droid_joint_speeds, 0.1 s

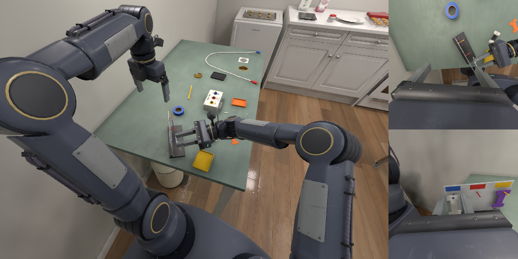R joints -24 68 15 79 56 65 54, 335 270 98, -60 78 -19, 79 61 0, 34. L joints 7 2 -6 83 -19 90 -14, 377 394 254, 0 0 -100, 0 -100 0, 110. Torso joints 491. Camera 40 38 620, 55 30 -78, 48 -88 0

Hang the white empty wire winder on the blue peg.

[-0.05, 0.03, 0.02, -0.01, 0.02, -0.05, 0.00, 0.77, 0.00, 0.00, 0.00, 0.00, 0.00, 0.00, 0.00, 0.00, 0.000]
